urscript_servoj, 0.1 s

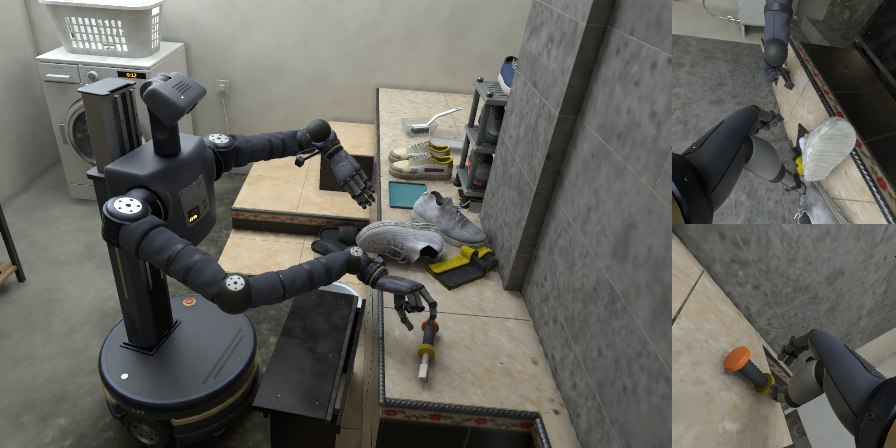R joints 74 13 -75 63 -5 -69 59, 802 -140 744, 54 -46 -70, 80 3 59, 39, tips 15 17 124, 24 72 125, 6 72 125, -10 40 66, -21 39 60. L joints 81 55 -54 121 65 -76 -18, 553 199 870, 62 29 -73, -42 91 1, 96, tips 15 12 123, 21 -106 124, 4 -107 125, -12 -107 122, -27 -101 104. Torso joints 400. Base. Camera 827 -1069 1564, -22 82 -53, 95 30 6
servoj([1.2934, 0.2294, -1.3060, 1.0993, -0.0907, -1.2111, 1.0291]) # right
rq_move(151) # right
set_thumb([0.015, 0.017, 0.124]) # right
set_index([0.024, 0.072, 0.125]) # right
set_middle([0.006, 0.072, 0.125]) # right
set_ring([-0.010, 0.040, 0.066]) # right
set_little([-0.021, 0.039, 0.060]) # right
servoj([1.4067, 0.9564, -0.9370, 2.1053, 1.1406, -1.3194, -0.3184]) # left
rq_move(0) # left
set_thumb([0.015, 0.012, 0.123]) # left
set_index([0.021, -0.106, 0.124]) # left
set_middle([0.004, -0.107, 0.125]) # left
set_ring([-0.012, -0.107, 0.122]) # left
set_little([-0.027, -0.101, 0.104]) # left
set_torso([0.400])
set_base([0.000, 0.000, 0.0000])

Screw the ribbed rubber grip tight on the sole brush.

servoj([1.2856, 0.1872, -1.3416, 1.0372, -0.1665, -1.2262, 1.0577]) # right
rq_move(158) # right
set_thumb([0.015, 0.022, 0.124]) # right
set_index([0.024, 0.070, 0.125]) # right
set_middle([0.006, 0.070, 0.125]) # right
set_ring([-0.009, 0.040, 0.066]) # right
set_little([-0.028, -0.104, 0.102]) # left
set_base([0.000, 0.000, -0.0002])
